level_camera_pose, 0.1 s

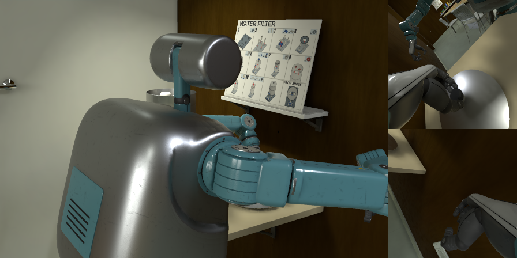R 509 546 1205, 0 100 0, 59 0 81, 20, tips 16 23 106, 17 72 108, 6 43 74. L 221 563 1522, 0 100 0, -46 0 89, 29, tips 16 -24 125, 24 -68 126, 6 -68 126. Base. Camera 618, 0 23 97, 100 -1 0
R627637551500600500559500581020t500500500i500500500m500500500 L555641631500600500454500589029t500500500i500500500m500500500 B500500500

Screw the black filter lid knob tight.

L555642631499600500454500589032t500502500i500498500m500499500
